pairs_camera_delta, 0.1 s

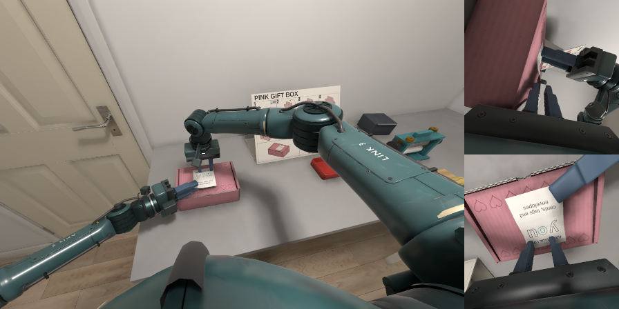R -100 51 633, -2 68 74, -98 13 -15, 31. L -126 105 560, 79 -31 53, 10 -78 -61, 12. Base. Head -11 43. Camera 555, 0 -73 -68

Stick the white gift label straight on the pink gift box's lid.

R: position x=+0 y=+5 z=+5 rotation rx=-0.1 ry=-0.1 rz=+0.1 grip=-1 | L: position x=-2 y=-1 z=-1 rotation rx=-0.1 ry=-0.1 rz=+0.0 | base forward=+0 left=+0 turn_left=+0.0
